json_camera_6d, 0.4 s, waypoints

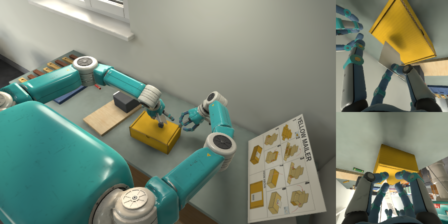R 75 63 1008, -62 50 61, -62 16 -76, 24, tips 0 -19 123, 18 0 123, 0 18 123, -18 0 123. L -48 3 964, 9 27 96, -43 88 -21, 0, tips 0 6 123, 76 0 122, 0 -3 124, -77 0 122. Base. Camera 1699, 3 -69 -72
{"right": {"position": [0.075, 0.063, 1.008], "rotation": [0.476, 0.853, -0.214, -0.625, 0.157, -0.765], "gripper": 0.024, "thumb": [0.000, -0.019, 0.123], "index": [0.018, 0.000, 0.123], "middle": [0.000, 0.018, 0.123], "ring": [-0.018, 0.000, 0.123]}, "left": {"position": [-0.048, 0.003, 0.964], "rotation": [0.898, 0.393, -0.196, -0.430, 0.879, -0.209], "gripper": 0.000, "thumb": [0.000, 0.006, 0.123], "index": [0.076, 0.000, 0.122], "middle": [0.000, -0.003, 0.124], "ring": [-0.077, 0.000, 0.122]}, "base": [0.000, 0.000, 0.000]}

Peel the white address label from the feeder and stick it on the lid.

{"right": {"position": [0.075, 0.063, 1.008], "rotation": [0.474, 0.854, -0.215, -0.627, 0.157, -0.763], "gripper": 0.024, "thumb": [0.000, -0.019, 0.123], "index": [0.019, 0.000, 0.123], "middle": [0.000, 0.019, 0.123], "ring": [-0.019, 0.000, 0.123]}, "left": {"position": [-0.049, 0.026, 0.982], "rotation": [0.894, 0.397, -0.210, -0.426, 0.897, -0.119], "gripper": 0.000, "thumb": [0.000, -0.002, 0.117], "index": [0.077, 0.000, 0.121], "middle": [0.000, 0.011, 0.114], "ring": [-0.077, 0.000, 0.121]}, "base": [0.000, 0.000, 0.001]}
